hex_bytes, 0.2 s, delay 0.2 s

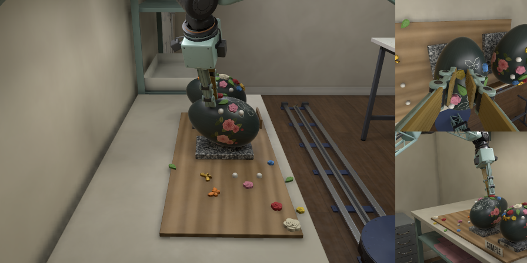R 38 366 1022, 13 90 43, 23 -44 87, 22. Base. Camera 1446, 0 43 90, 100 1 0

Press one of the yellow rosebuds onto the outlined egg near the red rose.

8008057F6800800800DFC800800800
